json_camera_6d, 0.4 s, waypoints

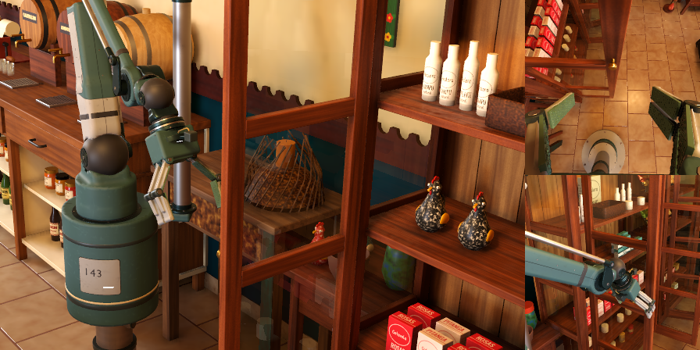R -165 91 1935, 31 95 -7, -76 20 -62, 153. Camera 1935, 3 -94 -35
{"arm": {"position": [-0.165, 0.091, 1.935], "rotation": [0.572, -0.248, -0.782, -0.759, 0.202, -0.619], "gripper": 0.153}}

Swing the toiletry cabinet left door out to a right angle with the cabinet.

{"arm": {"position": [-0.186, 0.064, 1.952], "rotation": [0.580, -0.229, -0.782, -0.758, 0.200, -0.620], "gripper": 0.164}}
